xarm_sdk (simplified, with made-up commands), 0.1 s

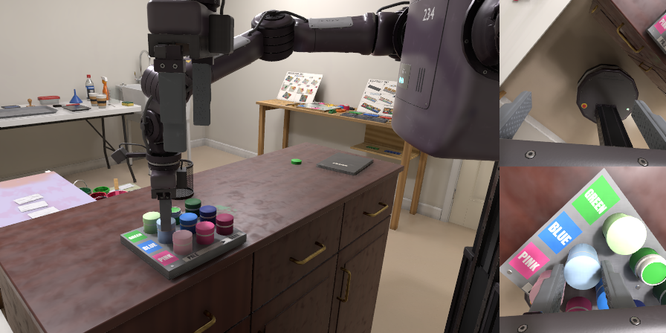R 579 -48 68, 0 1 -100, 25 -97 -1, 39. L 450 246 342, 0 0 -100, 0 -100 0, 110. Base. Camera 355 632 429, 7 -95 -32, -100 -8 3
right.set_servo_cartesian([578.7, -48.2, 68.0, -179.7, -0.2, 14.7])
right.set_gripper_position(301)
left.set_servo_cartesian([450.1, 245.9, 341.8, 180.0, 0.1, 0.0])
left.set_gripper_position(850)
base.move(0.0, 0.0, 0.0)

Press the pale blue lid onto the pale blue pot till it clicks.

right.set_servo_cartesian([578.5, -48.0, 60.2, -179.6, -0.2, 14.8])
right.set_gripper_position(417)
left.set_servo_cartesian([450.2, 245.9, 341.6, 180.0, 0.2, 0.0])
